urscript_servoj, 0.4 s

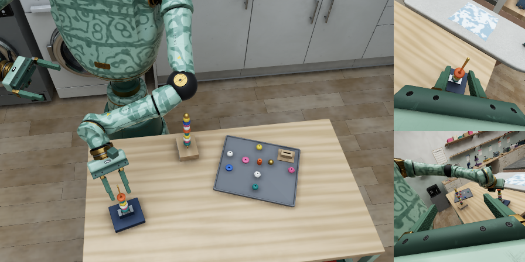R joints 23 55 -39 120 146 -49 124, 345 -83 317, 2 100 -7, 99 -3 -14, 110. L joints 66 24 -88 81 57 -108 -39, 580 214 149, 54 48 -69, 67 -75 0, 40. Torso joints 474. Base. Camera 1075 565 1204, -59 -14 -80, -23 97 0
servoj([0.4096, 0.9534, -0.6891, 2.1018, 2.5461, -0.8636, 2.1607]) # right
rq_move(0) # right
servoj([1.1527, 0.4130, -1.5366, 1.4104, 0.9962, -1.8917, -0.6799]) # left
rq_move(163) # left
set_torso([0.474])
set_base([0.000, 0.000, 0.0000])

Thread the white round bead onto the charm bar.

servoj([0.4109, 0.9521, -0.6910, 2.1019, 2.5432, -0.8622, 2.1620]) # right
servoj([1.1238, 0.5609, -1.5567, 1.6602, 1.0349, -2.0066, -0.5518]) # left
